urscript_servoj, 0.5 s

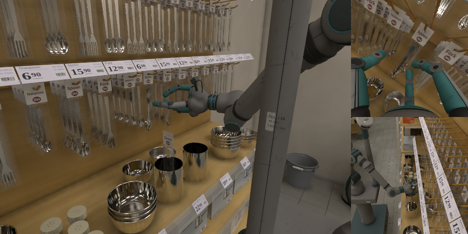R joints -64 -12 55 94 -54 -59 123, 174 676 356, -31 95 -2, 95 31 0, 55, tips 0 -78 179, 15 9 179, -15 8 179. Camera -432 88 552, 71 63 -31, 66 -75 -1
servoj([-1.1217, -0.2021, 0.9518, 1.6411, -0.9343, -1.0369, 2.1476])
rq_move(179)
set_thumb([0.000, -0.078, 0.179])
set_index([0.015, 0.009, 0.179])
set_middle([-0.015, 0.008, 0.179])

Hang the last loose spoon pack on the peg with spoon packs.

servoj([-0.9117, 0.1796, 0.8806, 1.3535, -1.5246, -1.4697, 2.2906])
set_index([0.015, 0.009, 0.180])
set_middle([-0.014, 0.008, 0.179])
